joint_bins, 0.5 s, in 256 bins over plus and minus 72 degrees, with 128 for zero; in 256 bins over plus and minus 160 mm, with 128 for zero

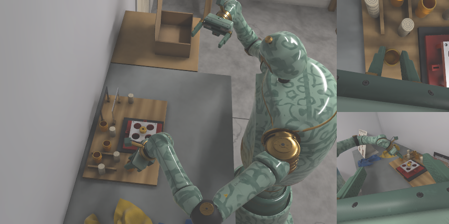R joints 19 54 33 136 -79 78 -40, 371 -235 326, 39 91 -12, 92 -39 -1, 110. L joints 90 52 -86 111 -147 79 31, 584 217 56, 54 -10 -84, -19 -98 0, 30. Torso joints 265. Camera 392 960 1234, 6 -65 -75, -99 -15 6

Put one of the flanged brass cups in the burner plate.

128 128 128 128 128 128 128 255 142 124 129 133 136 140 124 1 129
